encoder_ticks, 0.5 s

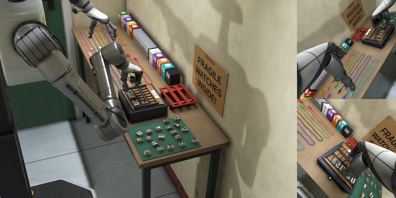R joints 31 17 -62 122 7 -100 60, 471 32 119, -8 -3 -100, 96 28 -9, 17, tips 15 29 134, 16 77 136, 7 47 71, -11 45 63. L joints 12 105 -32 127 -102 29 -161, 425 360 237, 0 0 -100, -91 42 0, 104, tips 9 10 133, 25 -112 135, 6 -113 135, -11 -113 131. Torso joints 819. Base. Camera 38 -1388 1048, 29 78 -56, 94 -34 0
2396,2236,1338,3434,2133,906,2735,17,15,29,134,16,77,136,7,47,71,-11,45,63,2182,3247,1688,3495,891,2375,215,104,9,10,133,25,-112,135,6,-113,135,-11,-113,131,819,0,0,2048

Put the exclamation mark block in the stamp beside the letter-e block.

2433,2571,1377,3528,2600,1295,2135,16,15,28,134,17,75,136,6,47,79,-11,43,71,2180,3248,1687,3493,893,2372,210,104,9,10,133,25,-112,135,6,-113,135,-11,-113,131,820,0,0,2048
